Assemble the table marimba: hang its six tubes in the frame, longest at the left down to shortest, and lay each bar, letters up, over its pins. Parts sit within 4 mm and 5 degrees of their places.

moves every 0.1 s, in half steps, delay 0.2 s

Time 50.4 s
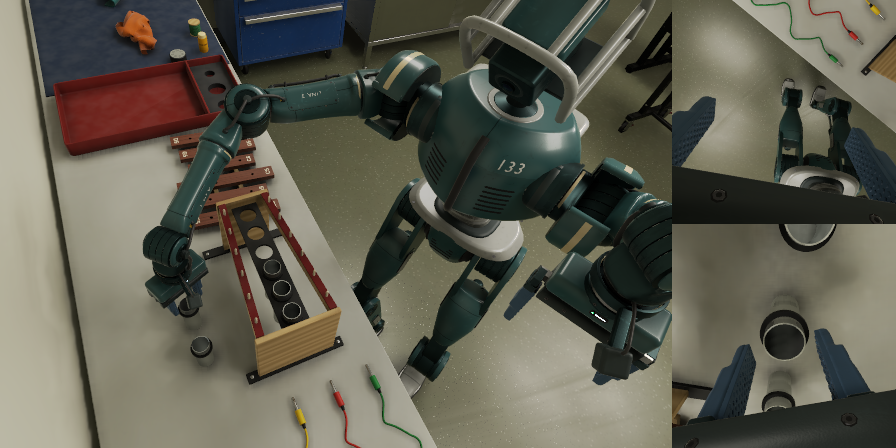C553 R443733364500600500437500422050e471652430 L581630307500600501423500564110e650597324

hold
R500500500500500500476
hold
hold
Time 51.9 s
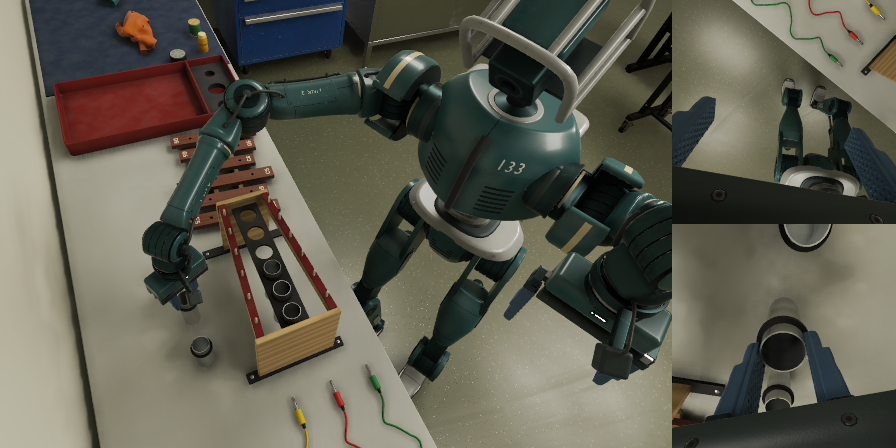C553 R443725364499600500437499422034e471649432 L581630307500600501423500564110e650597324

R518396510e502452526
R524396514e504448527
R533404523
R546410529
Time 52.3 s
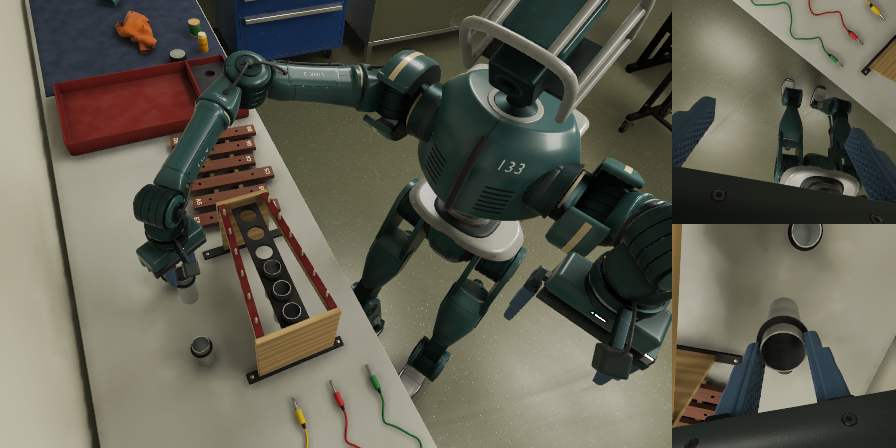C553 R446702366500600500437500422034e470637437 L581630307500600501423500564110e650597324

R561428539501498498500
R574448548
R584470555
R589488558
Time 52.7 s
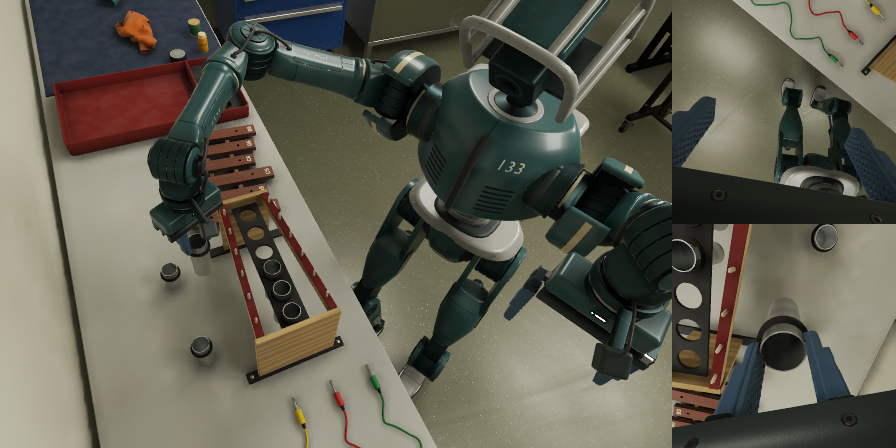C553 R456682373500600500438500422034e471628447 L581630307500600501423500564110e650597324

R587504557e504500558
R579516552
R552530533
R524538514
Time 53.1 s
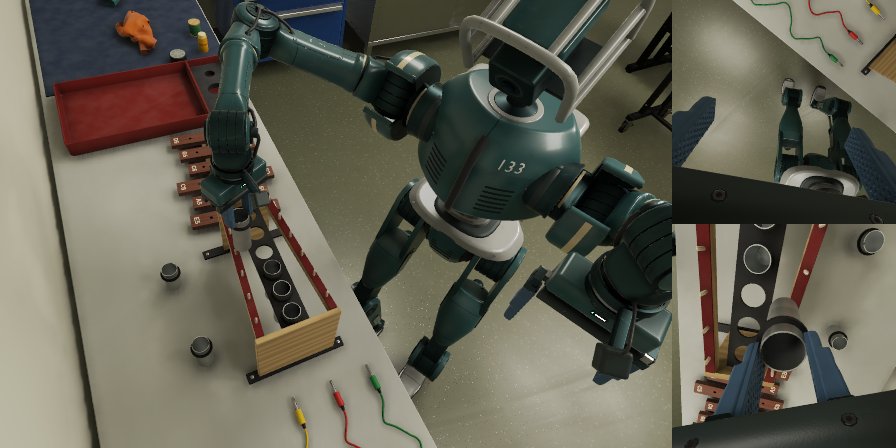C553 R474678385500600500438500422034e472627461 L581630307500600501423500564110e650597324

R508528503
hold
hold
hold
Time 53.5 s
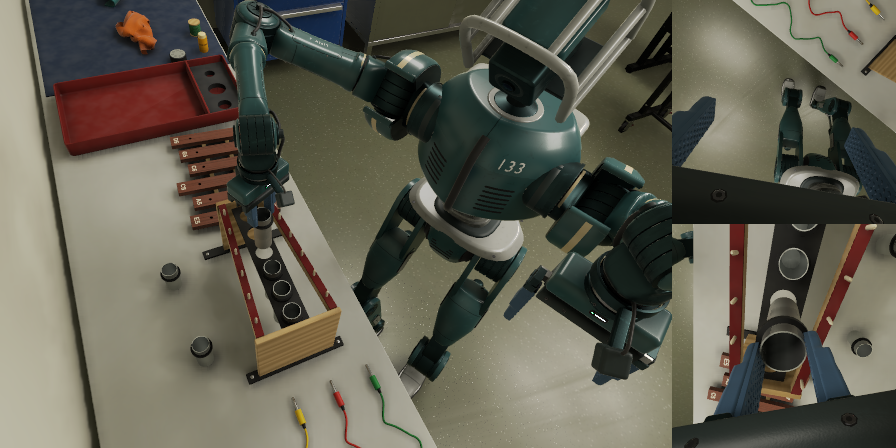C553 R482685390500600501438501422034e472629465 L581630307500600501423500564110e650597324

R500520500
R502538501501500503500
R502540501
R500534500
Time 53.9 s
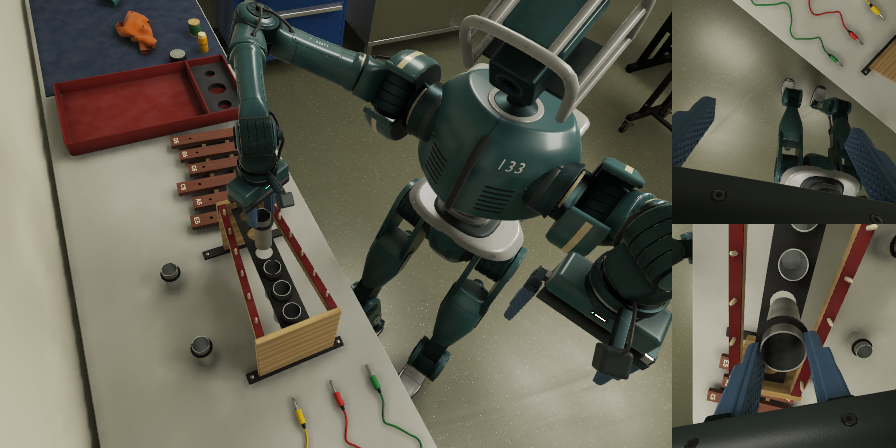C553 R482686390501600501438501422034e471630465 L581630307500600501423500564110e650597324

R500530500
R499530502
R500546500
R500564500e496512495
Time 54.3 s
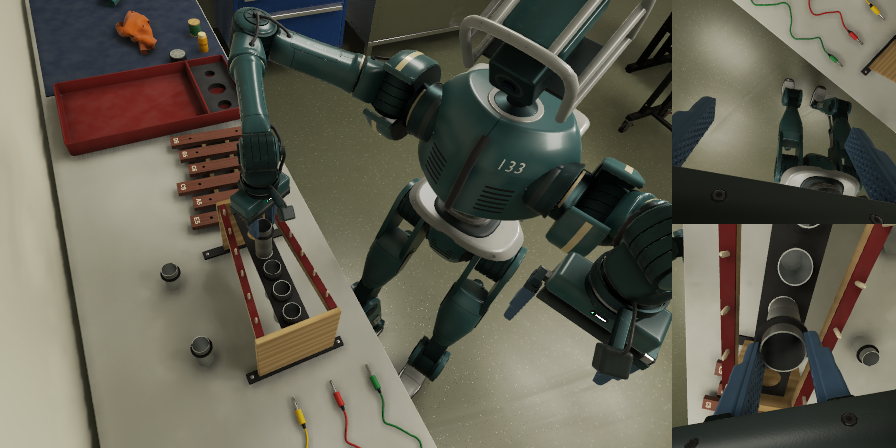C553 R482694390499600501438500422034e471633464 L581630307500600501423500564110e650597324

R500566500
R498556499
R500542500
R500526500500500500511
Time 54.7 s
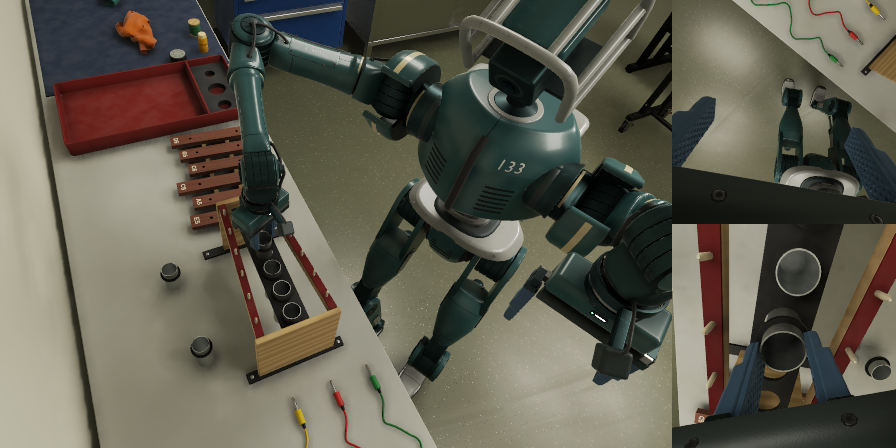C553 R482707390500600501438501422034e470636463 L581630307500600501423500564110e650597324

R500512500
hold
hold
hold
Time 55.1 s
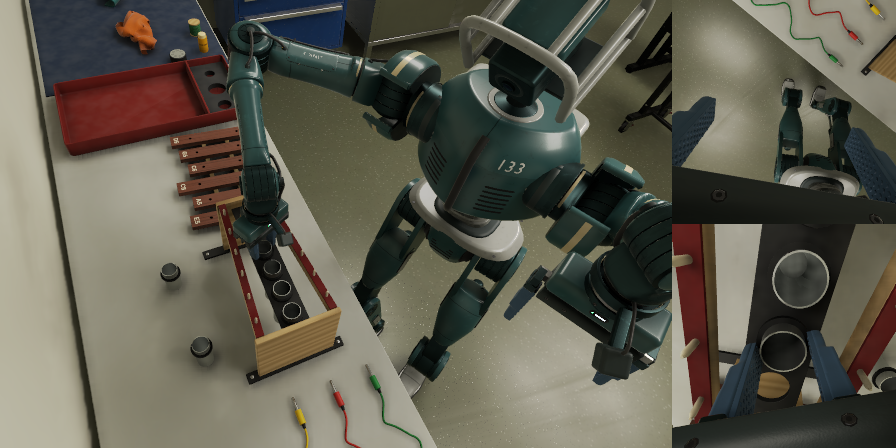C553 R482713390500600501438501422044e469638461 L581630307500600501423500564110e650597324

hold
R500476500
R500448500
R499420494
R493406485500500500517
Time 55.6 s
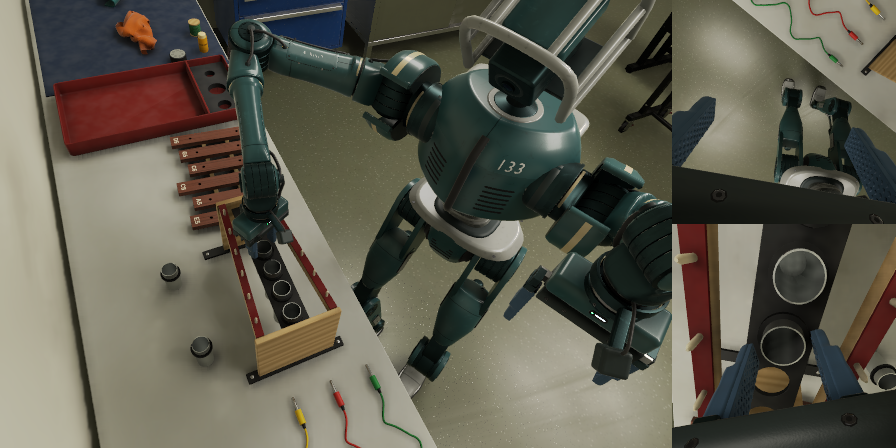C553 R482710390500600501438501422045e469638462 L581630307500600501423500564110e650597324

R476420461e505464472
R461446437e502468443
R451484420e500484425
R446516412498500499500e500502415
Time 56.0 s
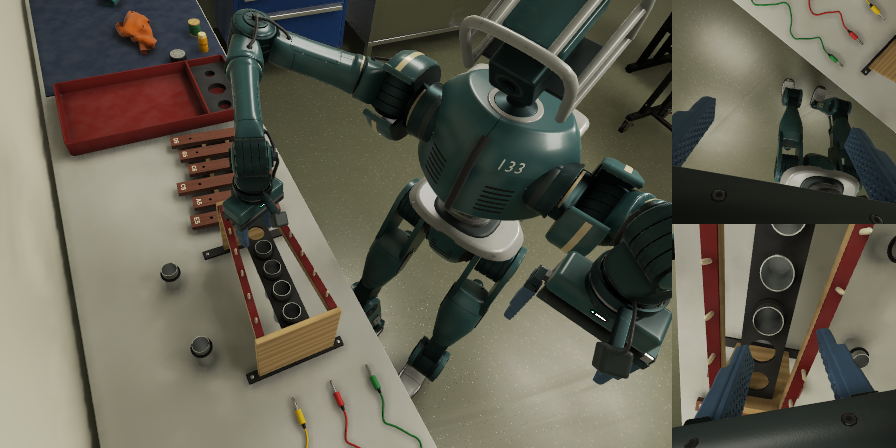C553 R478692384499600501438500422059e471631461 L581630307500600501423500564110e650597324

R447532411e504512413
R447536411
R447546415
R451556420
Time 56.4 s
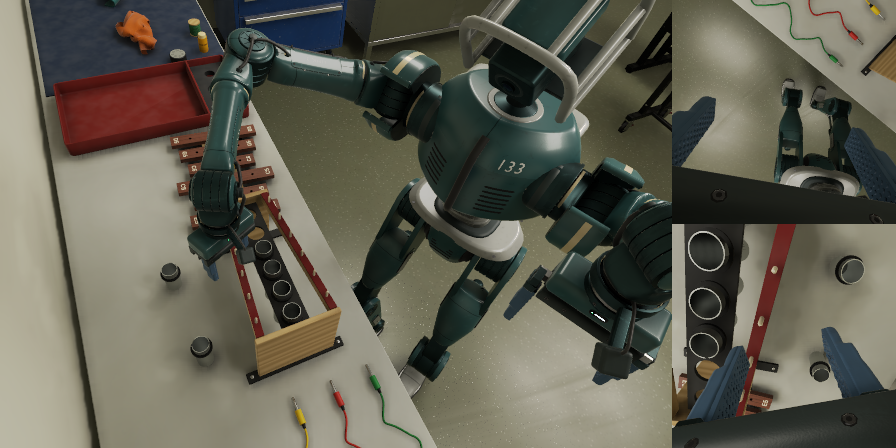C553 R467695365501600501438501422062e471630442 L581630307500600501423500564110e650597324

R457572432
R465584442
R472596459
R482598473
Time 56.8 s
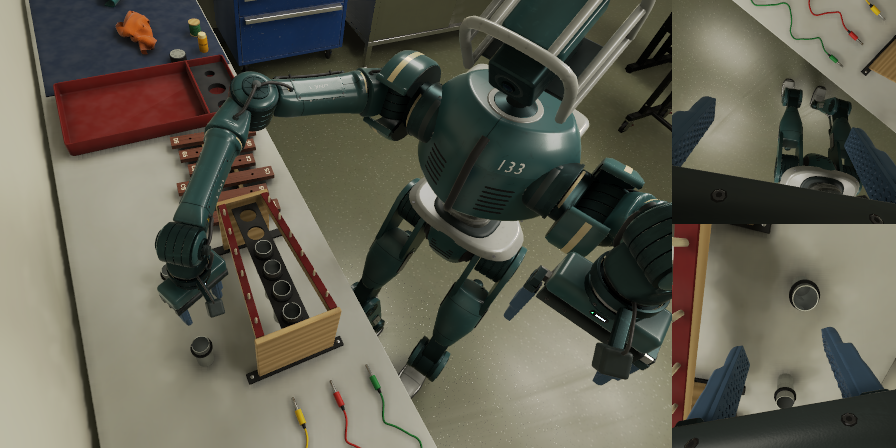C553 R457708348501600501438501422062e475639422 L581630307500600501423500564110e650597324

R491582489
R497558498
R497530501
R500510500
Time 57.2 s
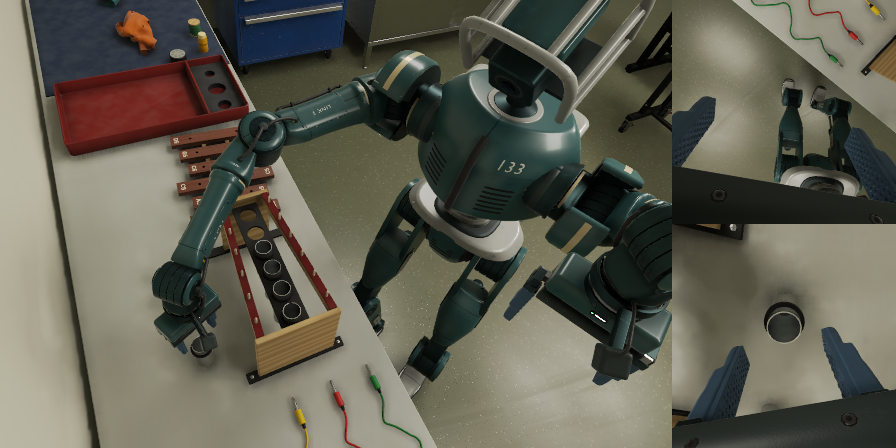C553 R454727343500600500438500422062e479652412 L581630307500600501423500564110e650597324

hold
hold
R499520502500502500500
R499540502500502500488
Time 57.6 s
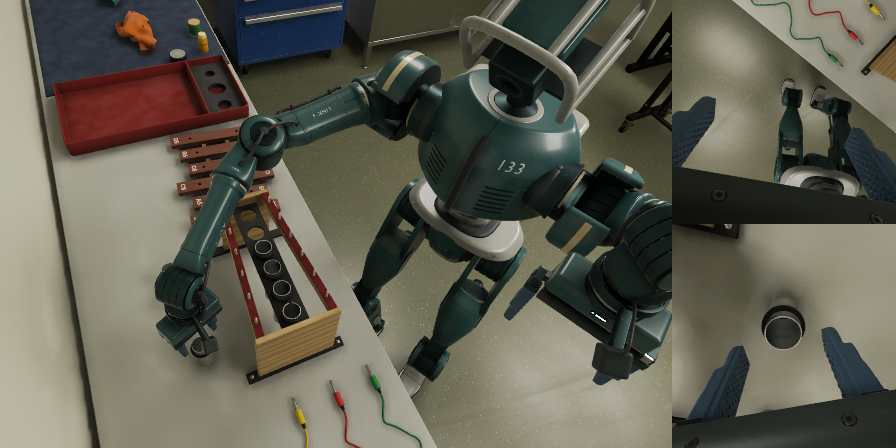C553 R454729343500600500438500422062e480654411 L581630307500600501423500564110e650597324

R499546502
R499540502
R500522500
R500506500
